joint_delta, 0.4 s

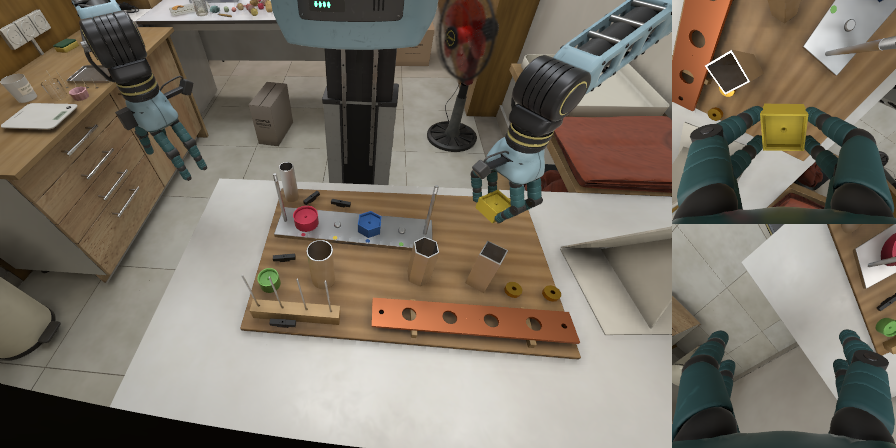R joints 72 90 -85 132 82 -81 -18, 336 -329 194, 0 0 -100, 50 87 0, 112, tips 19 -66 131, 19 66 131, -19 66 131, -19 -66 131. L joints 82 82 -103 129 -105 74 -95, 347 302 149, 0 0 -100, -81 -58 0, 40, tips 18 28 130, 19 -28 131, -19 -28 131, -19 28 131. Torso joints 785. Base. Camera 816 97 608, -63 -14 -76, -16 99 -4

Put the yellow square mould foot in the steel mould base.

R500500500499501500499500t500500500i500500500m500500500r500500500 L576391540555579594562485t500489497i500518495m500519495r500480494 B500500500
